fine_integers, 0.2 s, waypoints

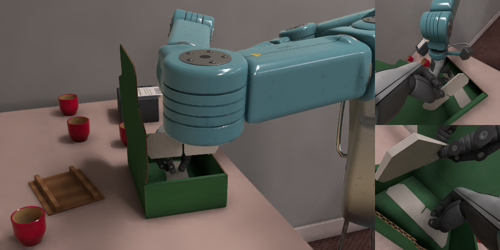R 484 193 31, 2 1 -100, 66 75 2, 10, tips 15 30 124, 21 51 126, 4 59 126. L 421 249 153, -9 14 -99, -77 62 16, 0, tips 15 -40 124, 22 -51 126, 3 -52 125. Base. Camera -68 933 525, 53 -75 -39, -82 -57 0
48383,19306,3086,11087,29229,181,1007,1547,2993,12429,2064,5064,12569,445,5938,12559,42075,24933,15346,13300,-28155,-2579,0,1466,-3972,12403,2154,-5119,12567,306,-5238,12517,0,0,0

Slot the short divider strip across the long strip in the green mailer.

48385,19304,3082,11087,29229,182,299,1546,3490,12429,2065,5610,12568,445,5637,12569,42077,24935,15596,13318,-28183,-2516,0,1834,-6473,11297,1945,-3356,11731,422,-4426,12096,2,22,-2
